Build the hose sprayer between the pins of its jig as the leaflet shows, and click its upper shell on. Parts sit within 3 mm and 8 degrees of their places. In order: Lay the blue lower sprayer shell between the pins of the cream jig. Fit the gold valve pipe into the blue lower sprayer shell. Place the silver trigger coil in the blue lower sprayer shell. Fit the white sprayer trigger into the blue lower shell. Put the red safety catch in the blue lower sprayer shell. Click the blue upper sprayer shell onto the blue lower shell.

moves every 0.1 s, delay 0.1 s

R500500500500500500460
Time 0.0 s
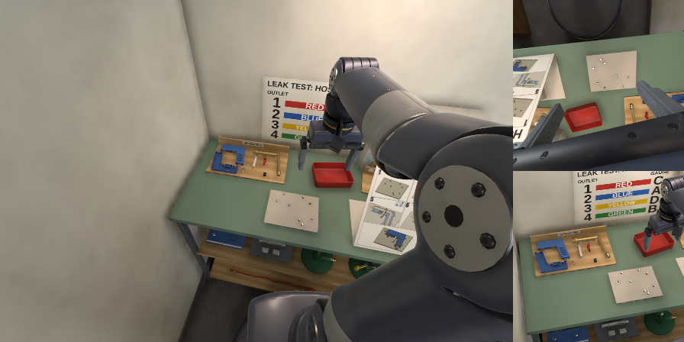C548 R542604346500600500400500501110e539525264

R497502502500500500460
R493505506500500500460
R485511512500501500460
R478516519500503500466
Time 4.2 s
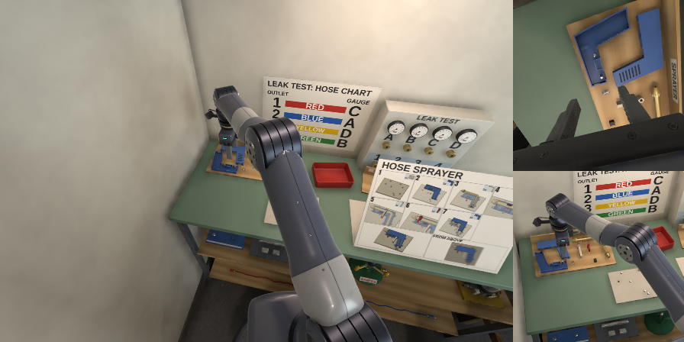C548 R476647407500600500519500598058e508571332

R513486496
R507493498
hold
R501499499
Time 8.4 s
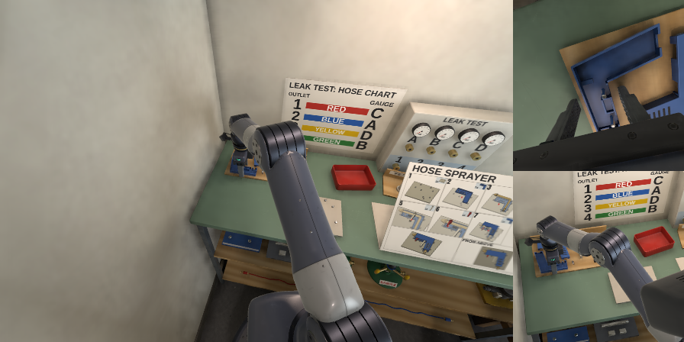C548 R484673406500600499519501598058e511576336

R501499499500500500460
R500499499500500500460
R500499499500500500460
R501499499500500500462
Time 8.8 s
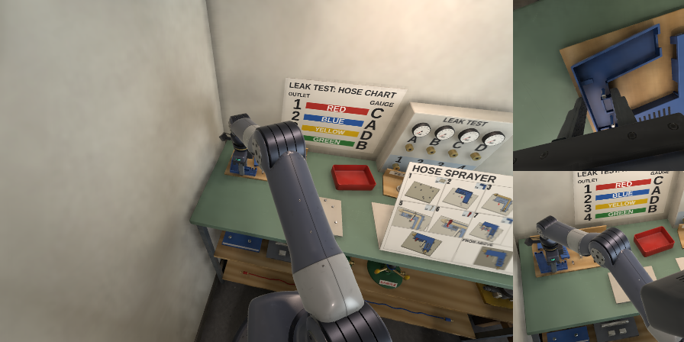C548 R484673406500600499519501598037e511576336

hold
R501496499
R501492499
R501485499
R501480499
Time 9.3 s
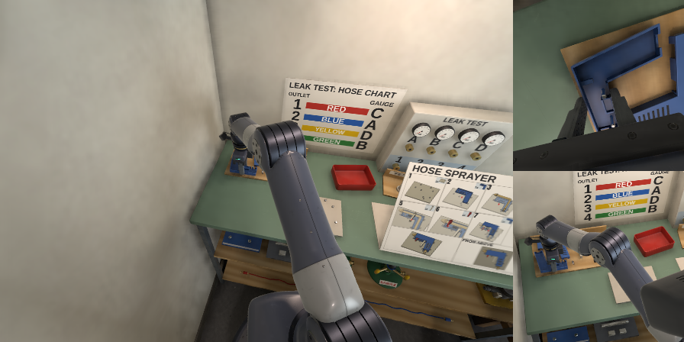C548 R484671406500600499519501598037e511575335

R501479499
R501484500
R501490499
hold
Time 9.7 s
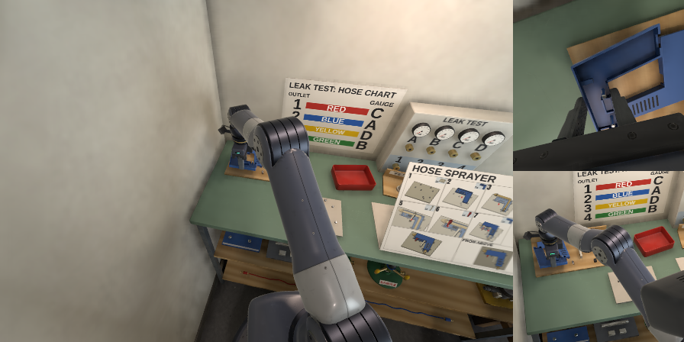C548 R484663406500600499519501598037e512572334

hold
hold
R506495496
R513490491500498500500
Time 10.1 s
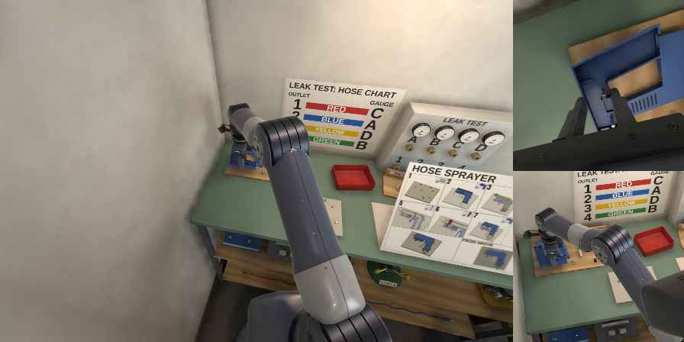C548 R484663406500600499519501598037e513570333

R523483486500491501500
R530480482500482500500
R532479480500471500500
R529482481500463500500
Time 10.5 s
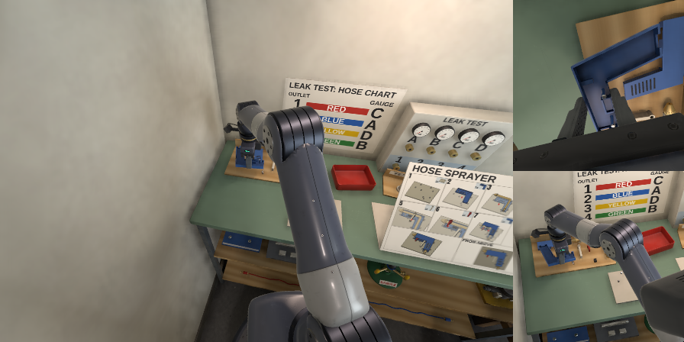C548 R495656400500600499499501600037e519558326

R526485483500459500500
R524488485500459499500
R524490485500458499500
R524491485500458500500
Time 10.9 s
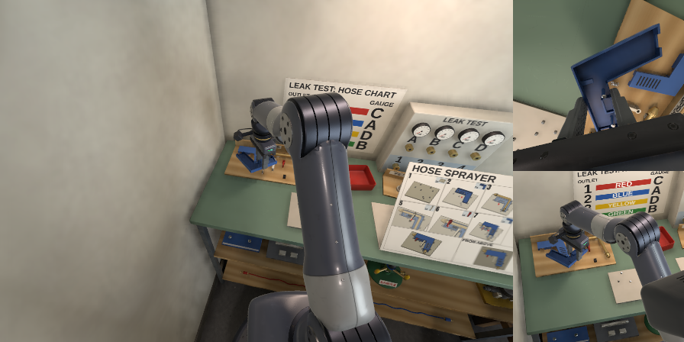C548 R506650393500600500441500581037e525550320

R524493485500458500500
R525495485499458500500
R525497485499458499500
R525498485500458500500
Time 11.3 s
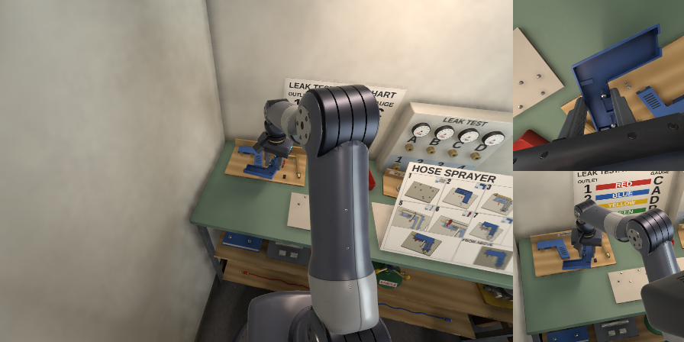C548 R517647387500600499404500529037e530545315

R524500484500458500500
R524502484500458500500
R524504485500458500500
R524506485500458500500
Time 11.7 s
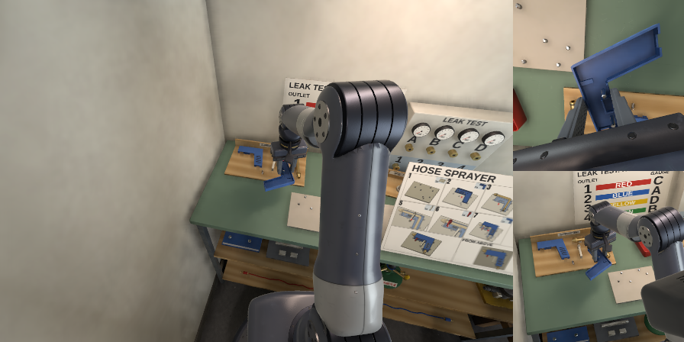C548 R527648381500600500406500466037e535541311

R524507485500458499500
R524509485500458499500
R527513483499459500500
R531516480499461500500
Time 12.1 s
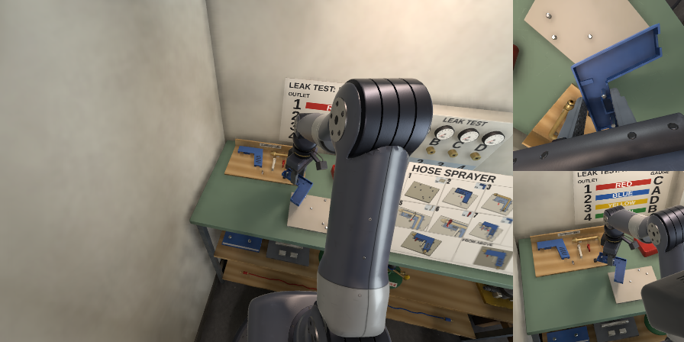C548 R538652374500600500445500417037e540540309

R532519479500471500500
R530519481500483499500
R523515486500492499500
R515509490
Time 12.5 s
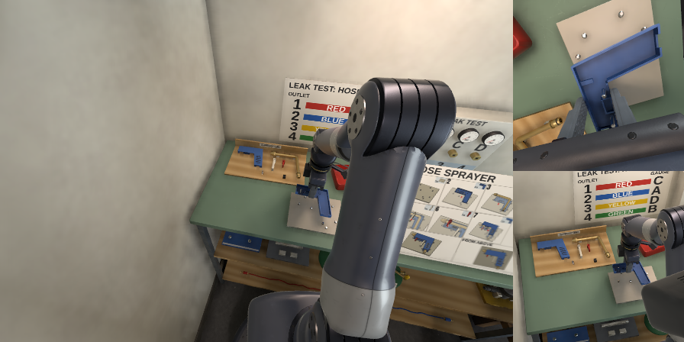C548 R550660367500600500478499402037e544540309

R507504494
hold
R500499500
hold
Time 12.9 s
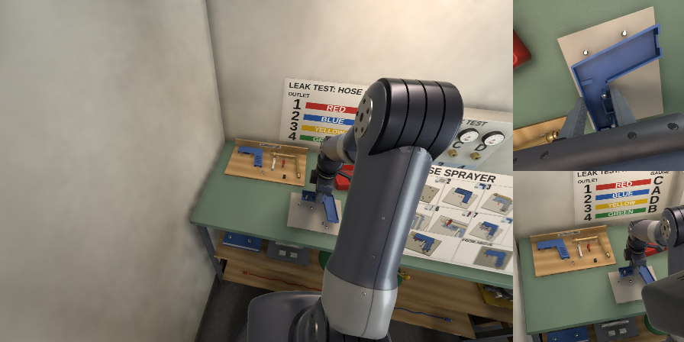C548 R554662365500600500480500402037e546540309

hold
hold
hold
R500500500
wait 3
R501506499
R501513500
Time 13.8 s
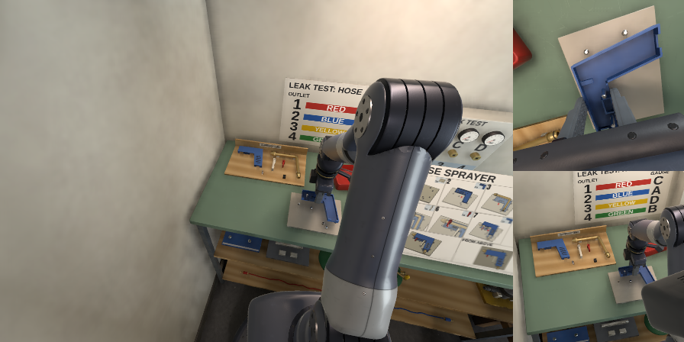C548 R554663365500600500480500402037e546541309

R501516500
R501515500
R501514499500501501500
R500511499
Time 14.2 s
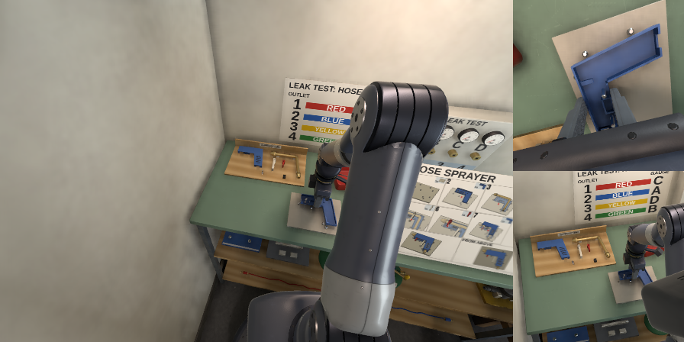C548 R554670365500600499479499402037e547544314

R500506499
R500502500
hold
R500501500
hold
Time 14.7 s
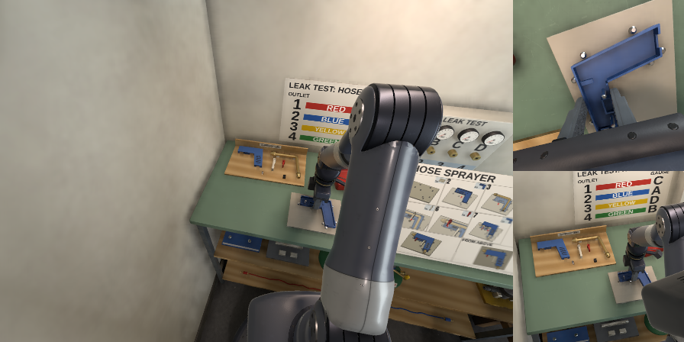C548 R554672365499600499479499402037e548545315

hold
R500501500500500500514
R500501500500500500507
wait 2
R501496499
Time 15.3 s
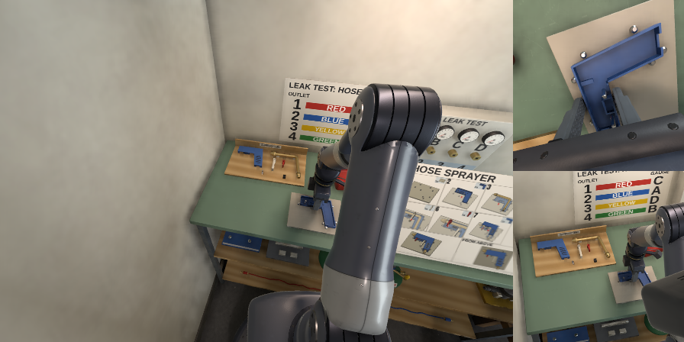C548 R554673365500600499479499402044e548546316

R501489499
R500479500
R499470502
R496467511
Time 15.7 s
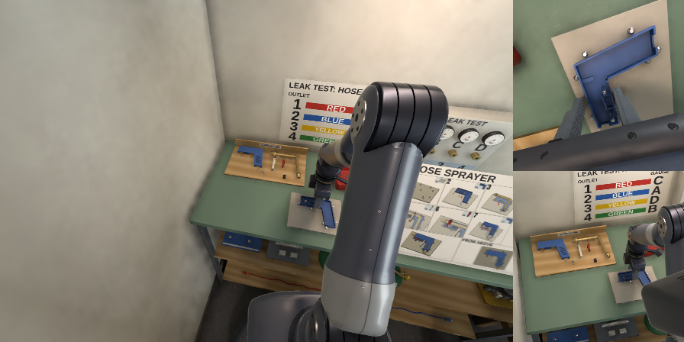C548 R554666365500600500479499402044e547542310

R492470522
R487476534500499500500
R484483543
R483489548
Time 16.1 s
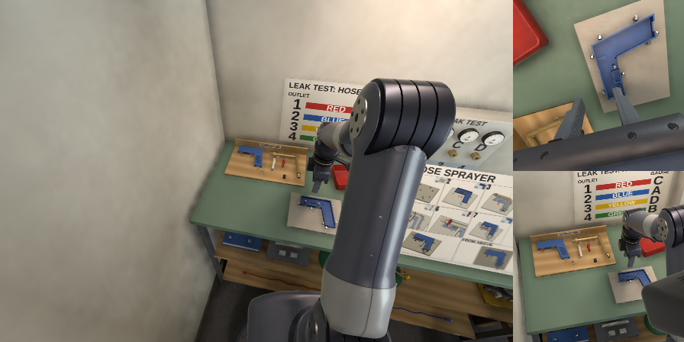C548 R551655375500600500480500402044e545541311

R482492550
R482496551
R483501550500499500500
R483507548
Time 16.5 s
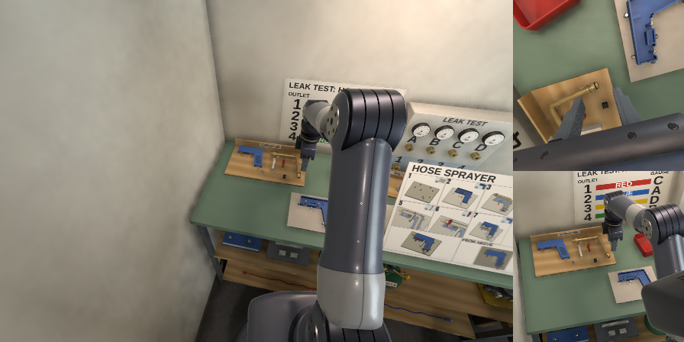C548 R542652399500600499480499402044e540556327

R483513548
R484517544
R486519538
R489517530
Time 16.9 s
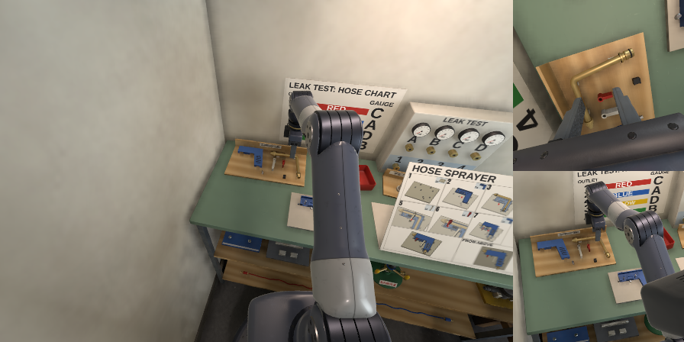C548 R534658420500600498481498402044e537577341

R494512520
R497506511
R499502504
hold
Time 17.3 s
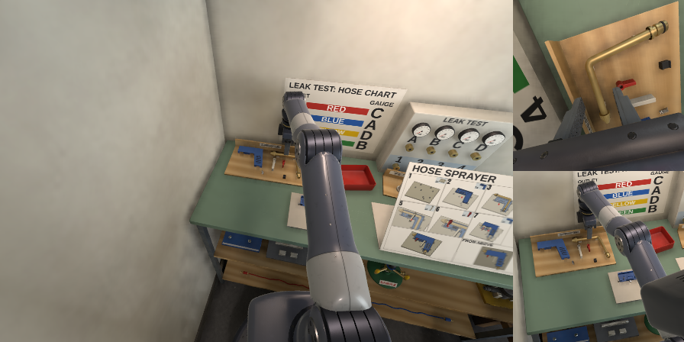C548 R531663428500600499481499402044e536588345

hold
R501503500501500500484
R500508500
R500512499
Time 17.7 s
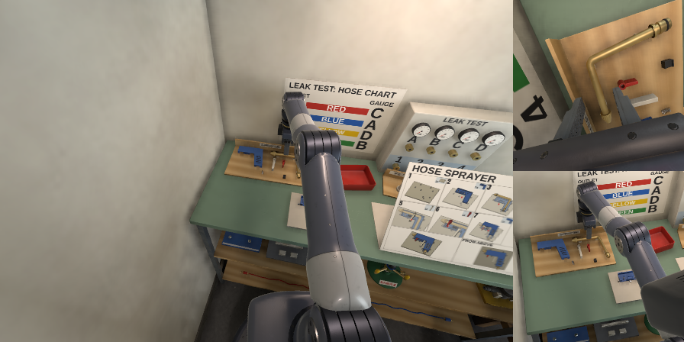C548 R531664428500600500481500402038e536588345

R500514499
R501514499
R501511500
R501507499
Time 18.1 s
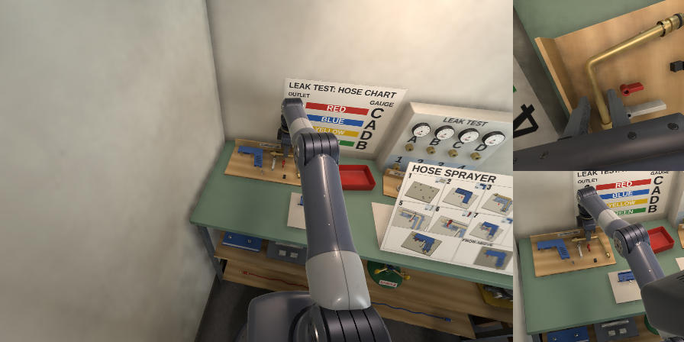C548 R531670428500600500481499402028e536591346

R500502499
hold
hold
hold
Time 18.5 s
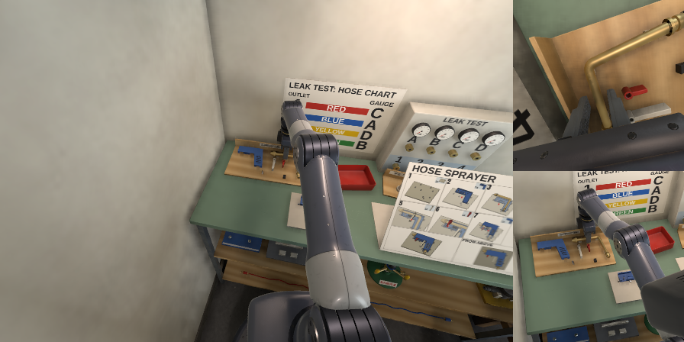C548 R531672428500600500481500402028e536591346

R501500499501500500472
hold
hold
R500499499
hold
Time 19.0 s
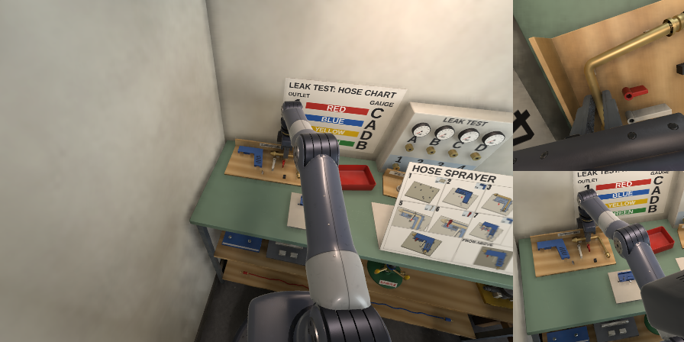C548 R531672428500600500481500402013e536590346

hold
R500496499
R500491499
R501485499
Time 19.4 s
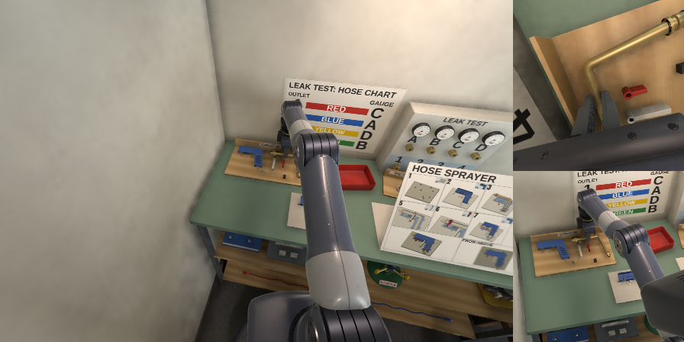C548 R531671428500600500481500402012e536590346

R501479499
R501478499
R500484498
R500490499
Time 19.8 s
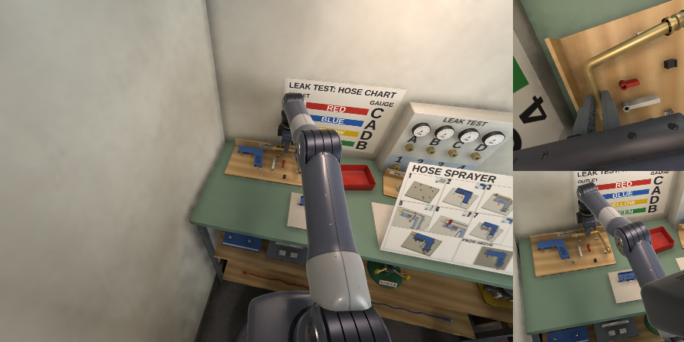C548 R531663428500600501481501402012e536586345

hold
hold
hold
hold
R503495492
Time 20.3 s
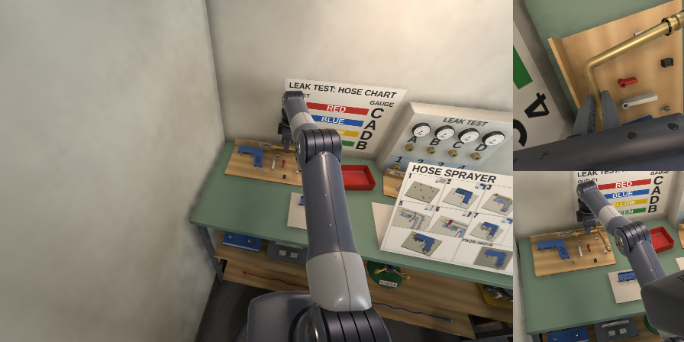C548 R531662428500600501481500402012e536586345

R505490485
R508482476
R511478468
R514476460
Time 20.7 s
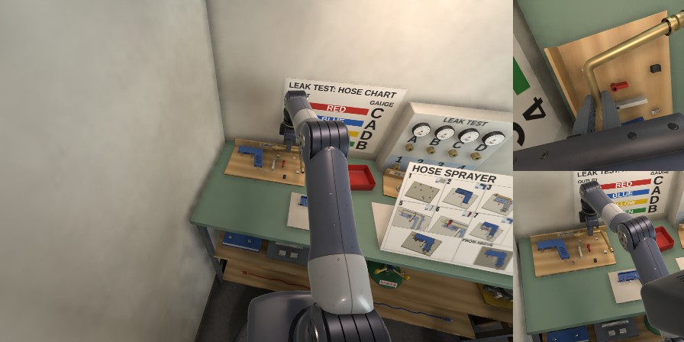C548 R533657420500600501481501402012e537570337

R515478456499501500500
R515484453
R516492451500501500500
R516502451
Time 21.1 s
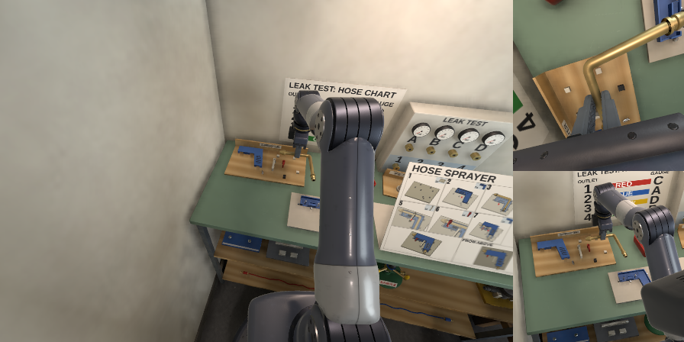C548 R539650404500600501480501402012e540555326

R516511452
R516518454
R515522456500501500500
R513522460
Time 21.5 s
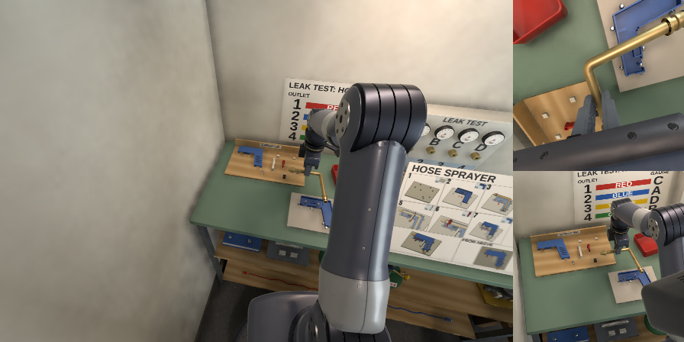C548 R546654383500600502479501402012e543544314

R511519466
R508515475
R505509484
R503503492
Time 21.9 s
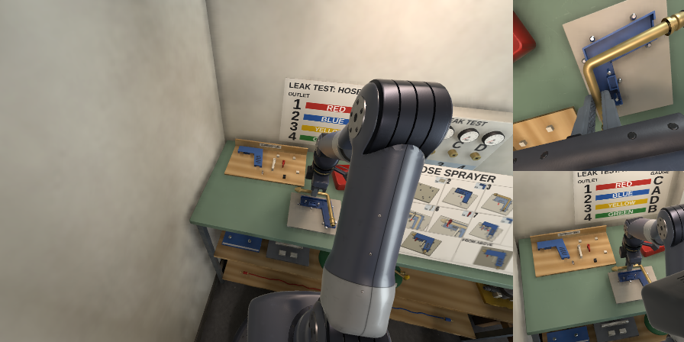C548 R551663368499600502479502402012e546541310

hold
hold
hold
R500503499
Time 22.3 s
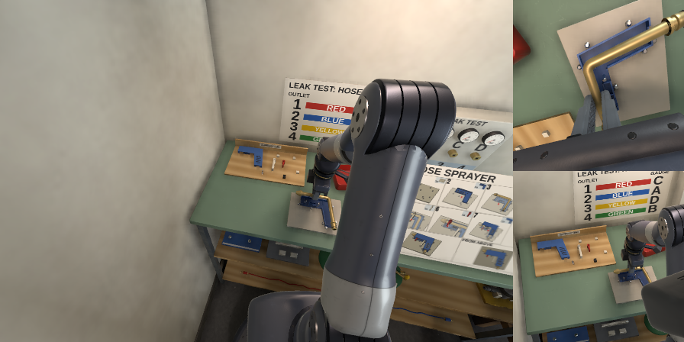C548 R552664367500600502479502402012e546541310

R500507499501500501500
R500508500
R500507500
R500508499
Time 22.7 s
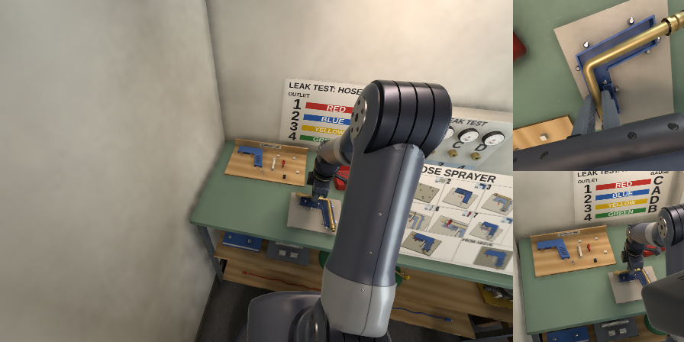C548 R552667367499600503478502402012e546542312

R500507499
R500504499
R500502499
hold
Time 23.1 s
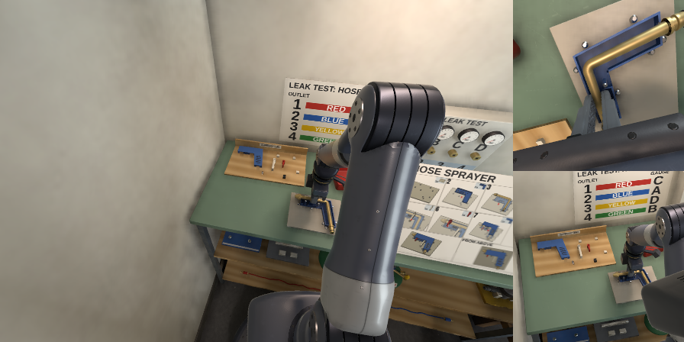C548 R552670367499600503478502402012e546544314

hold
hold
R501500499500500500514
hold
hold
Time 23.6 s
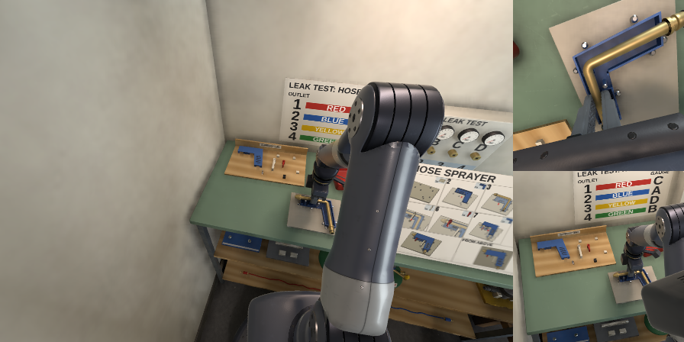C548 R552670367499600503479502402021e547544314

R500499500500500500493
hold
hold
hold
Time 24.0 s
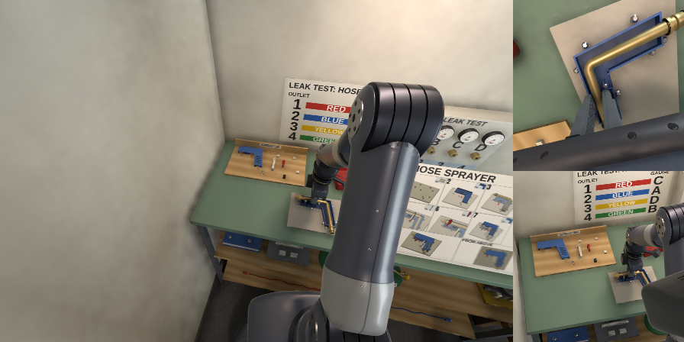C548 R552670367499600503478502402014e547544314

hold
hold
R500499499500500500504
hold
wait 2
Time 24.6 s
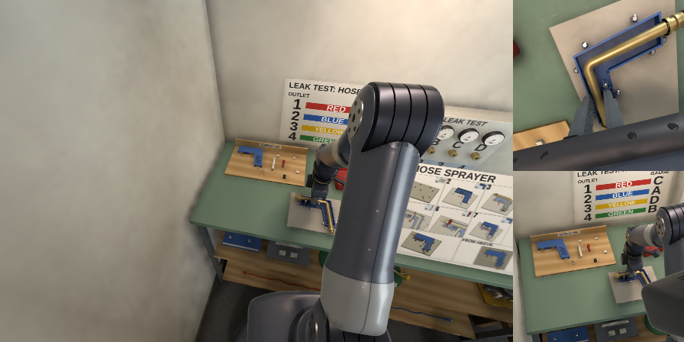C548 R552670367499600503478502402018e546544314

R500497499
R500491499
R500481500500501500500
R499471501500502500500
R493469504500508500500
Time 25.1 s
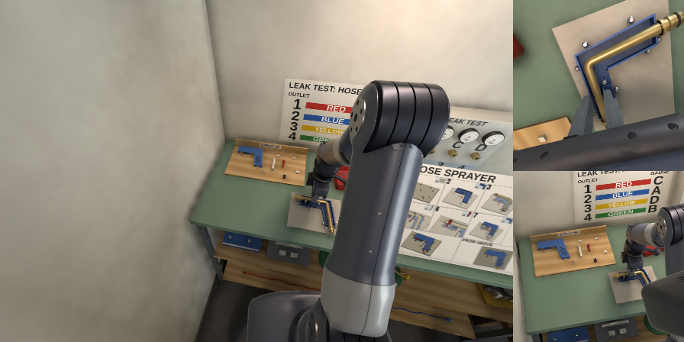C548 R552664367499600503477502403018e546541309

R485472511500518500500
R480479515500527500500
R479486517500535500500
R479492516500539500500
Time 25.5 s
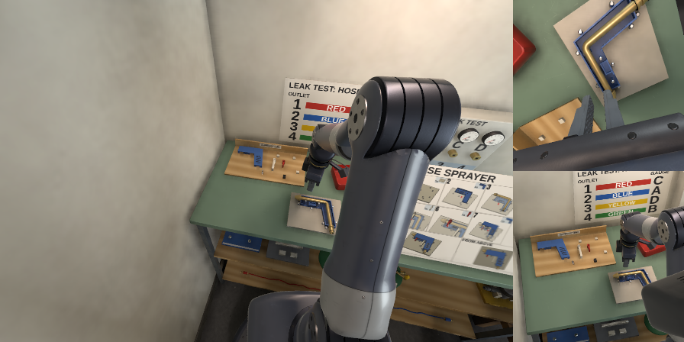C548 R546654371500600503454502411018e542539306

R480495515500540501500
R481497514500539501500
R481497514500540501500
R481499514500540501500
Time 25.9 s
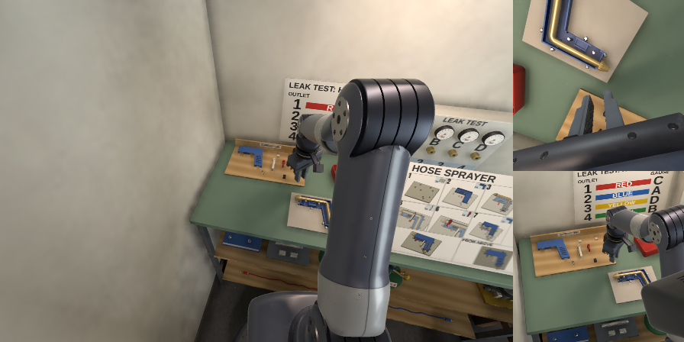C548 R536651379501600502409502459018e537542311

R481500515500541501500
R480502515500541501500
R480503514500540501500
R481505514500540501500
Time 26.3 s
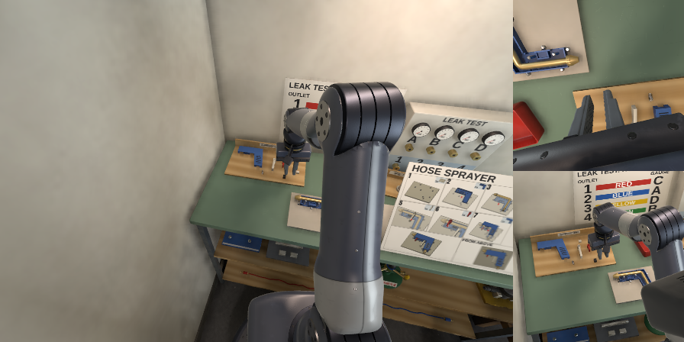C548 R528652385501600501401501512018e534545315

R482506513500540501500
R482507513500540501500
R482508513501540501500
R480511515501540501500
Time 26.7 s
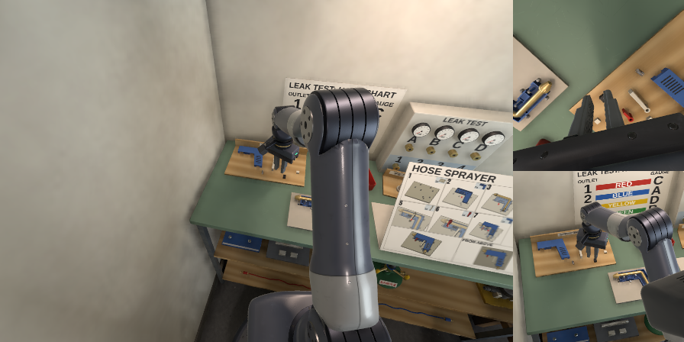C548 R519655392501600499431501572018e529551322

R478513517501540501500
R476516518500534501500
R475517518500523501500
R478516516501513500500
